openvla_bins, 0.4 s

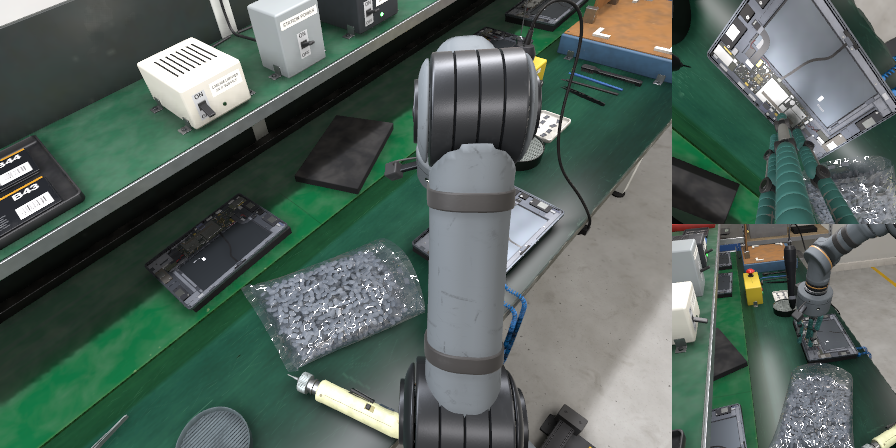R 211 -17 822, 19 50 84, 67 56 -48, 29. Camera 1419, -13 -66 -74

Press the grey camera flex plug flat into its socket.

140 121 108 137 111 139 59
